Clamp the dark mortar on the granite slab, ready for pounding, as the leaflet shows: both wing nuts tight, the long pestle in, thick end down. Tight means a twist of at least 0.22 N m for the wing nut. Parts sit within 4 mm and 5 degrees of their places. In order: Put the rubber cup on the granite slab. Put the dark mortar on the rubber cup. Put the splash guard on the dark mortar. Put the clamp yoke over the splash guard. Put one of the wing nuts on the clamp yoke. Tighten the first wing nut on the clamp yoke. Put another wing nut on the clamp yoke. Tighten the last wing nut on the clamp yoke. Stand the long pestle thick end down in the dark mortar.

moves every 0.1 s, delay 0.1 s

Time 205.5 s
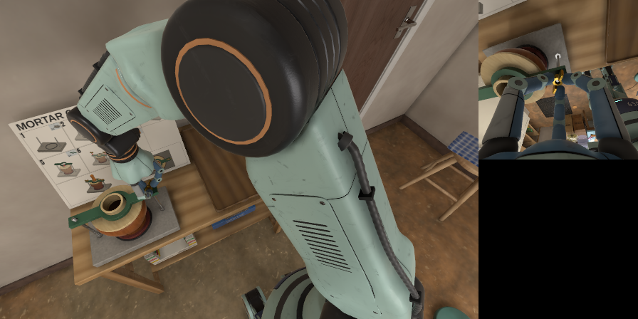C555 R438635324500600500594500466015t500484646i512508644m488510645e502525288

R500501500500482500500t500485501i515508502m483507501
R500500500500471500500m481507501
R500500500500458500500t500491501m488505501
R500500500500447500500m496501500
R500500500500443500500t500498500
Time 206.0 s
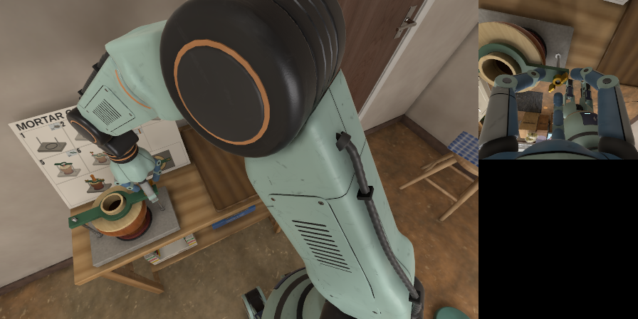C555 R438635324500600500598500520049t500468647i527516646m471517646e502526289

R500500500500442500500t500499500
R500500500500442500500i501500500m501500500
R500500500500442501500
R500500500500442501500
R500500500500442500500
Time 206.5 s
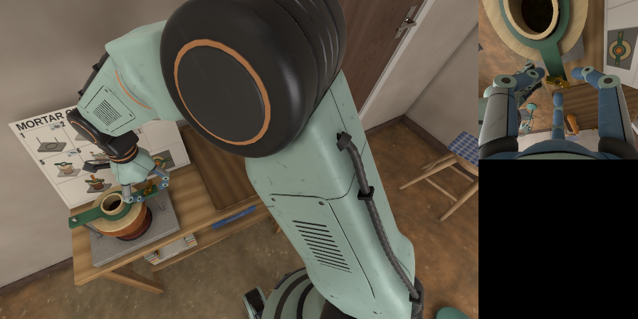C555 R438635324500600500526500597050t500467647i528516646m471517646e502526288

R500500500500441500500
R500500500500442500500
R500500500500442500500
R500500500500442500500
R500500500500443500500
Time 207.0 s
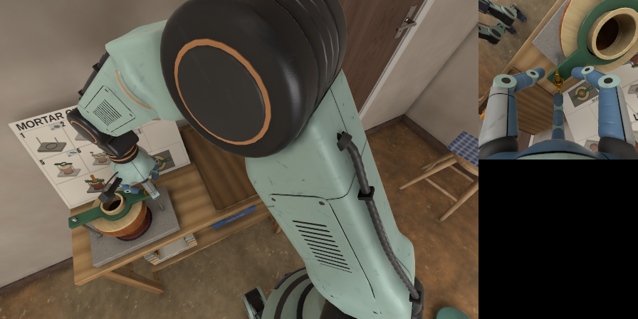C555 R438635324500600500424500566050t500467647i528516646m471517646e502526288

R500500500500443500500
R500500500500442500500
R500500500500442500500
R500500500500443500500
R500500500500442500500
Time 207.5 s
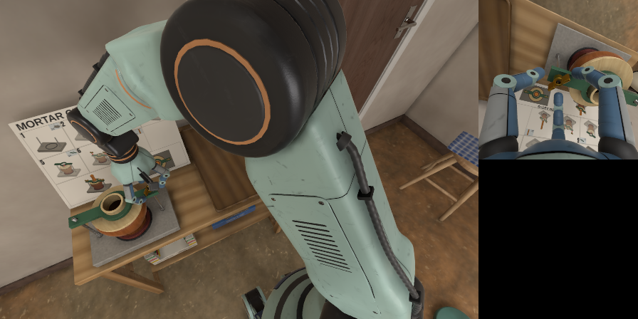C555 R438635324500600500407500462050t500467647i528516646m471517646e502526289

R500500500500442500500
R500500500500443500500
R500500500500446501500
R500500500500452501500t500506500i495498500m504497500
R500499500501462500500t500512500i490495500m509494500
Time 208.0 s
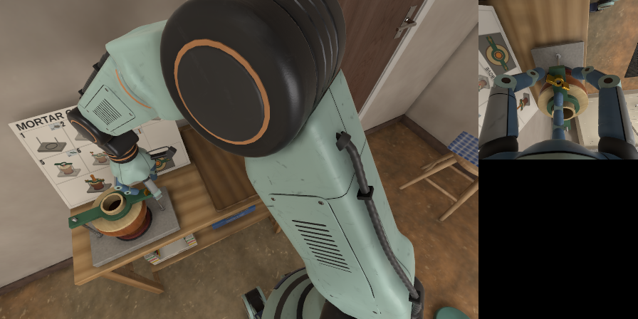C555 R438635324500600500488499401050t500467647i528516646m472517646e502526289

R500499500501473500500t500512500i490494500m510494500
R500500500500486500500t500505500i491494500m510494500
Rt500505497i495497497m505497497
Rt500518492i481489490m518490490
R500500499500500500500t500527487i473485482m526485482
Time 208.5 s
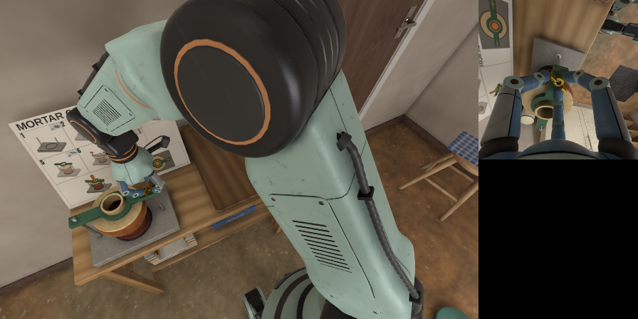C555 R438635324500600500522500402022t500479646i516509645m484509645e502526288

Rt500525487i475485482m525486483
R501500500500503500500t500517491i478488485m520491487
R501502500500514500500t500512494i483490489m517494490
R501502500500528500500t500506496i486492491m514496492
R501502500500543500500t500504498i489493493m511498494
